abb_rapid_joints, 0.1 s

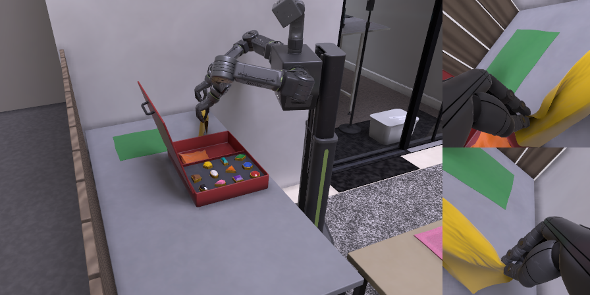R joints 97 76 -116 124 46 -52 64, 472 -296 128, 0 0 -100, 100 3 0, 0, tips 13 32 104, 21 38 104, 3 39 105, -11 39 102, -23 40 92. L joints 106 -1 -122 104 60 -68 118, 466 -74 129, 0 1 -100, -100 -2 0, 0, tips 13 -32 105, 21 -41 105, 3 -39 105, -11 -39 102, -23 -39 92. Torso joints 733. Base. Camera 457 1612 951, -4 -86 -51, -100 6 -2
T_ROB_R: MoveAbsJ [97.2,75.9,-116.4,124.2,45.6,-51.7,64.4], vmax, fine, tool0;
T_ROB_R: g_MoveTo 0.0;
T_ROB_R: Set_thumb [12.6,32.0,103.9];
T_ROB_R: Set_index [21.4,38.4,104.3];
T_ROB_R: Set_middle [2.9,39.3,105.0];
T_ROB_R: Set_ring [-10.9,38.5,101.8];
T_ROB_R: Set_little [-22.9,39.9,91.8];
T_ROB_L: MoveAbsJ [106.3,-0.8,-122.0,104.2,60.0,-68.2,118.2], vmax, fine, tool0;
T_ROB_L: g_MoveTo 0.0;
T_ROB_L: Set_thumb [13.5,-32.2,104.8];
T_ROB_L: Set_index [21.0,-40.6,105.1];
T_ROB_L: Set_middle [3.5,-39.0,104.7];
T_ROB_L: Set_ring [-10.9,-38.7,102.2];
T_ROB_L: Set_little [-23.3,-39.4,91.7];
Set_torso [732.8];
Set_base [0.0,0.0,0.0];

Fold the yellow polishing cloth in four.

T_ROB_R: MoveAbsJ [94.3,71.5,-116.6,118.6,43.7,-48.5,66.3], vmax, fine, tool0;
T_ROB_R: Set_thumb [14.5,49.5,96.9];
T_ROB_R: Set_index [16.6,29.8,100.6];
T_ROB_R: Set_middle [3.7,34.7,102.6];
T_ROB_R: Set_ring [-10.9,39.4,101.7];
T_ROB_R: Set_little [-23.6,40.1,91.7];
T_ROB_L: MoveAbsJ [103.1,-1.2,-123.9,99.1,57.9,-65.4,116.1], vmax, fine, tool0;
T_ROB_L: Set_thumb [15.0,-51.9,96.8];
T_ROB_L: Set_index [16.0,-29.3,99.9];
T_ROB_L: Set_middle [3.9,-35.1,102.5];
T_ROB_L: Set_ring [-10.9,-39.1,102.3];
T_ROB_L: Set_little [-23.2,-39.4,91.7];
